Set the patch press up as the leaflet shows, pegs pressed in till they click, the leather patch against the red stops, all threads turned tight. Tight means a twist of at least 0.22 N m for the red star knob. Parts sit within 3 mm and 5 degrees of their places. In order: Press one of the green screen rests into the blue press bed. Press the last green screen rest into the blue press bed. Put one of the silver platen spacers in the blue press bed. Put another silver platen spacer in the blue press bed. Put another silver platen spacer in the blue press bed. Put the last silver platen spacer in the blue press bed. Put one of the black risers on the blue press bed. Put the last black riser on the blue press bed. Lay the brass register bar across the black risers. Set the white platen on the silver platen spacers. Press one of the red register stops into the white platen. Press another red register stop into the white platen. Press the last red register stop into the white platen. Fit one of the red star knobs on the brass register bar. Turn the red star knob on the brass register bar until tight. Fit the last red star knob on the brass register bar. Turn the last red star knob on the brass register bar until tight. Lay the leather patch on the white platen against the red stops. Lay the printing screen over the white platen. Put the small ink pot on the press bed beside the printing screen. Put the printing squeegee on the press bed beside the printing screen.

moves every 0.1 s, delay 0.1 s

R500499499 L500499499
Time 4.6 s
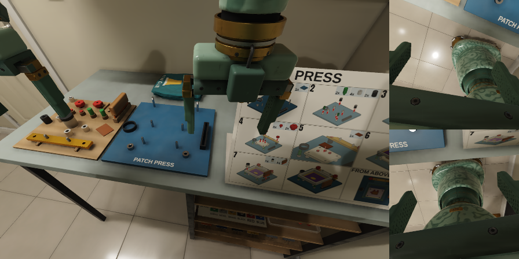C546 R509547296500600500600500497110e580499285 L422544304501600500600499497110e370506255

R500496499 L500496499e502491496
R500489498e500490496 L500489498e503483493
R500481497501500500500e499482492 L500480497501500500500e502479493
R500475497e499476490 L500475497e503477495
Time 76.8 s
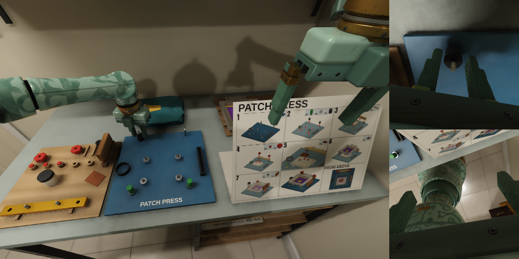C546 R544543297500600500600500498110e608501268 L443609353501600500599499486033e400536297

L496466499500501500500
L489465498500502500500
L484472496500507500500
L482484496499513500500
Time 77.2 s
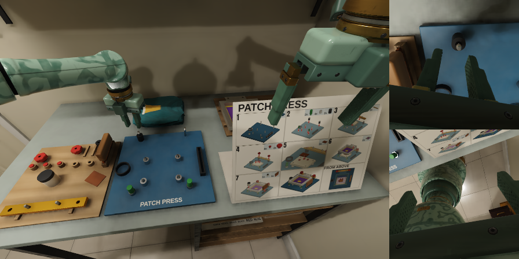C546 R544544298500600500600500498110e608501268 L439595352501600500598499481033e396529294

L480494496499517500500
L478499495500519500500
L476500494500519500500
L474499494500519500500
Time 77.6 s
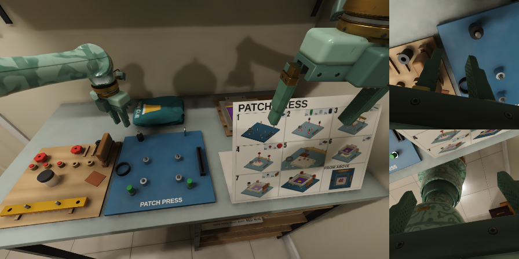C546 R544544298500600500600500498110e608501268 L430594350501600500589499455033e389530290

L473499494500519500500
L473500494500519501500
L474501494500519501500
L475501494500519500500
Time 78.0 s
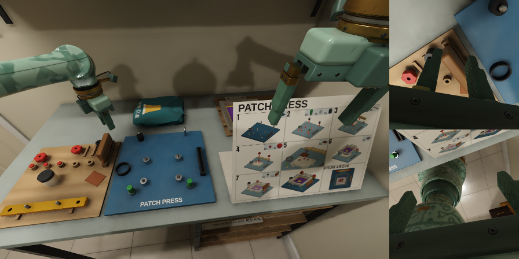C546 R544544298500600500600500498110e608501268 L418594348501600500572500431033e382533285

L477503495500519500500
L480506496500518500500
L482512496500515500500
L484521496500510500500
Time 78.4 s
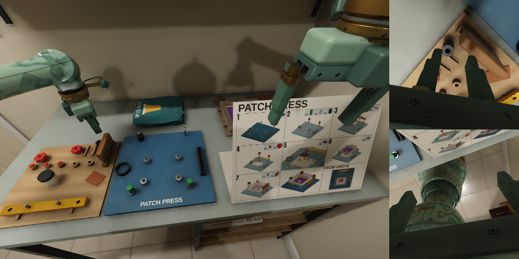C546 R544544298500600500600500498110e608501268 L409597346502600501552500415033e378536280

L487526496
L493525498500501501500
L497518499
L500508500
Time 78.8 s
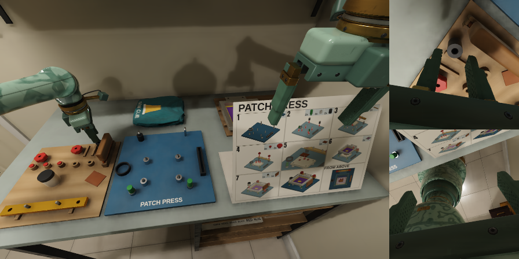C546 R544543298500600500600500498110e608501268 L405608346501600500548500412033e377541279

hold
hold
L501507498
L501515497e501503501
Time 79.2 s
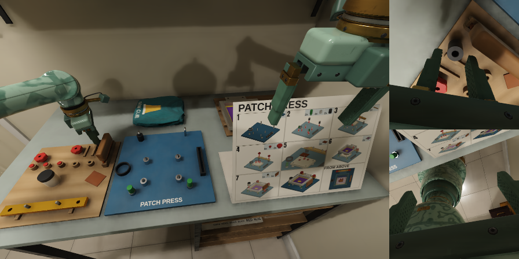C546 R544543298500600500600500498110e608501268 L406609346501600500549500413033e377542279

L500516498
L500512499
L501509499
L500505500
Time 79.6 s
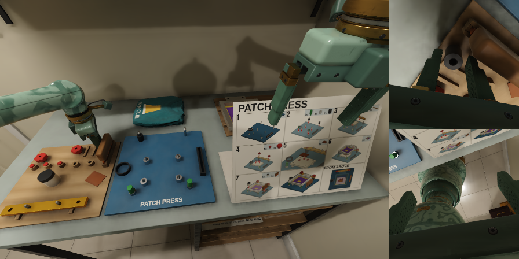C546 R544544298500600500600500498110e608501268 L406615345501600500549500413033e377544280

hold
hold
L500500499500500500486
hold
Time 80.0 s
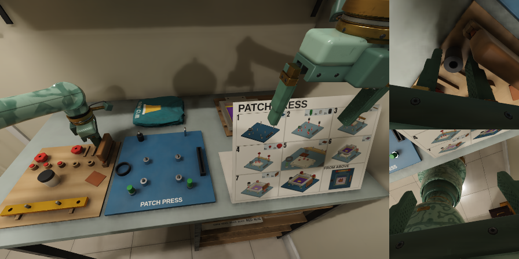C546 R544544298500600500600500498110e608501268 L406616345501600500549500413031e377544280

hold
L500499500
L500497500
L500486500500500500494
L501473500
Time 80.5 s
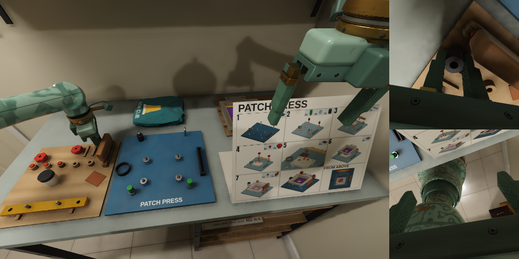C546 R544544298500600500600500498110e608501268 L406615345501600500549500413022e377543280

L503460500
L508454501
L524461504500497500500
L540473506500494500500
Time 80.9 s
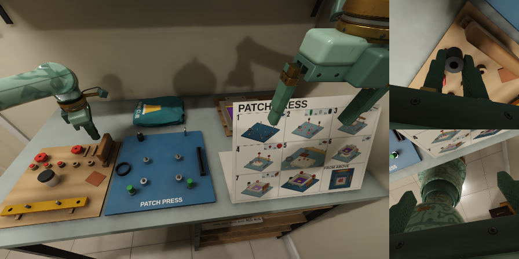C546 R544544298500600500600500498110e608501268 L409598346501600501549500413022e378536281

L549486508500493500500
L553495509500493500500e528489523
L554500508500492500500e532493525
L554500508500492499500e533496523
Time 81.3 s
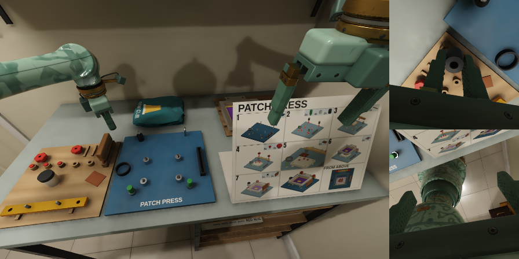C546 R544544298500600500600500498110e608501268 L430593349500600500558500419022e390532291

L554500508500493499500e536497522
L554499509501493500500
L554499509501493500500
L554499508501493499500
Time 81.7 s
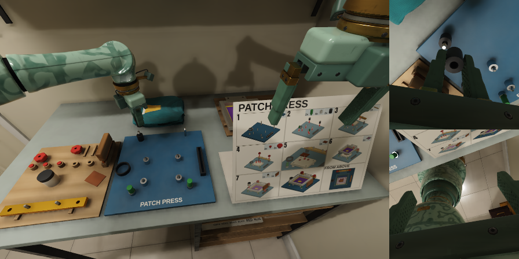C546 R544543297500600500600500498110e608501268 L453593352500600500567500426022e407530300

L553499508500493499500
L553500508500493500500
L551504508501492500500
L545508507501493500500
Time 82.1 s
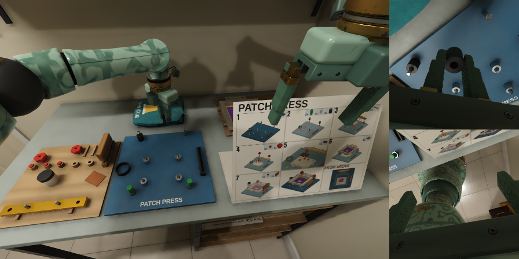C546 R544543297500600500600500498110e608501268 L477593356500600499575499433022e429531305

L529512504501496499500
L514514502
L504510501
L500504500500500500500
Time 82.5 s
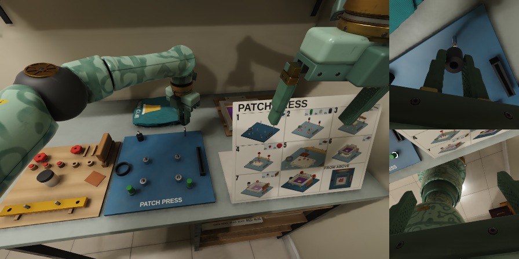C546 R544543297500600500600500498110e608501268 L488598357501600500578499438022e438536305

hold
hold
hold
L500501499
L500503499500500501500
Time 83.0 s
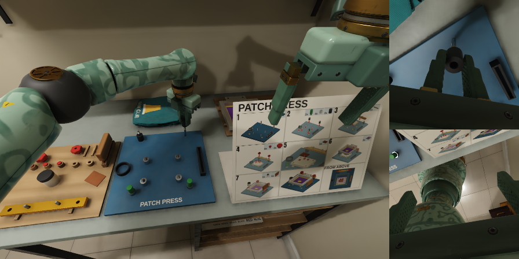C546 R544543297500600500600500498110e608501268 L488599358501600500578499438022e438536305

L500505498
L500505498500500501500
L499505499
L500505499
